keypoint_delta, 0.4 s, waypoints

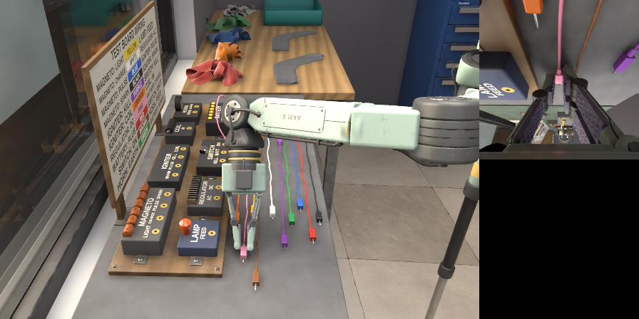R -1 568 628, -2 84 -54, 100 0 -3, 11. Base. Camera 594, -1 52 85, 100 2 0

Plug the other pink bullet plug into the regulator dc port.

R503434483494524560471530568
